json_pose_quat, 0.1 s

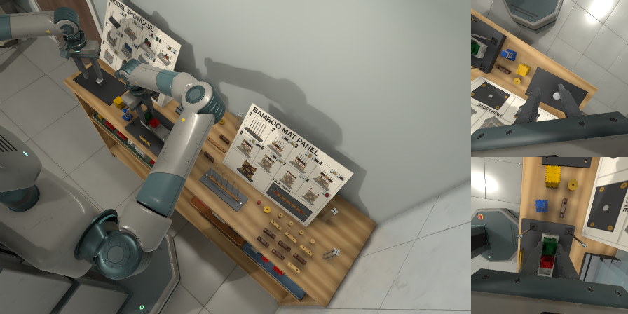R 547 120 75, 0 0 -100, 98 -17 0, 33. L 560 388 135, -1 -1 -100, -50 87 0, 44. Base. Camera 73 -467 1141, 42 15 -89, 50 -86 9
{"right": {"position": [0.547, 0.120, 0.075], "rotation": [0.002, 0.766, 0.642, 0.000], "gripper": 0.033}, "left": {"position": [0.560, 0.388, 0.135], "rotation": [0.003, 0.259, -0.966, 0.002], "gripper": 0.044}, "base": [0.000, 0.000, 0.000]}

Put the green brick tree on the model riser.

{"right": {"position": [0.547, 0.120, 0.072], "gripper": 0.030}}
